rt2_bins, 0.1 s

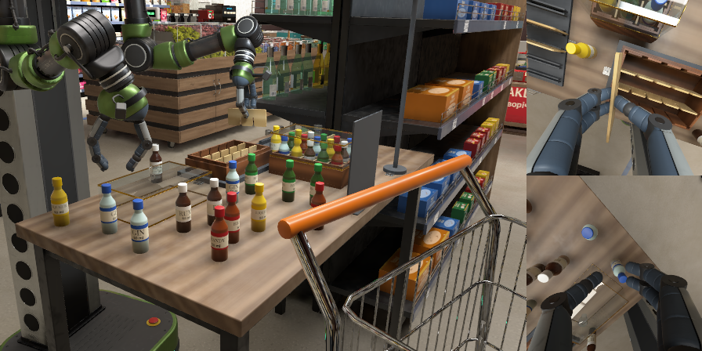R 422 -323 1004, -12 -10 -99, -76 -63 16, 32, tips 0 -25 146, 12 24 147, -12 24 147. L 432 271 998, 6 13 -99, 1 -99 -13, 0, tips 0 7 144, 12 -8 147, -12 -8 146. Base. Camera 1004 -1033 1283, -35 88 -32, 93 37 3

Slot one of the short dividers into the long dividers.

0 128 128 128 128 128 128 189 128 128 128 128 128 128 128 128 128 128 122 121 127 128 119 255 128 128 128 128 128 128 128 128 128 128 128 128
